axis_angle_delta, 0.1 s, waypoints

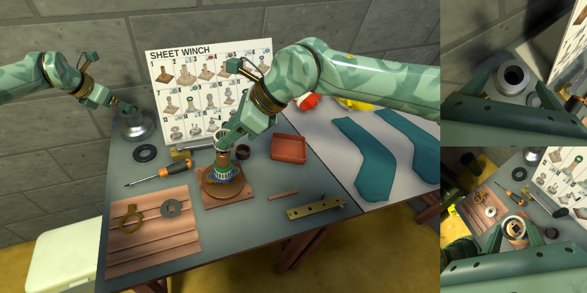R 528 32 974, 7 57 -82, 99 -13 -1, 47. L 709 380 910, 54 -28 -79, -47 -88 0, 98. Base. Head 6 46. Camera 180 9 1295, 69 7 -72, 10 -100 0

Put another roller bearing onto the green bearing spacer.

right position: 0.3 0.1 -1.2; rotation: 0.36 -0.88 -0.30 0.3; gripper: 4.0
left position: 0.0 0.0 0.1
base: 0.0 0.0 0.0
head: 0.1 0.0
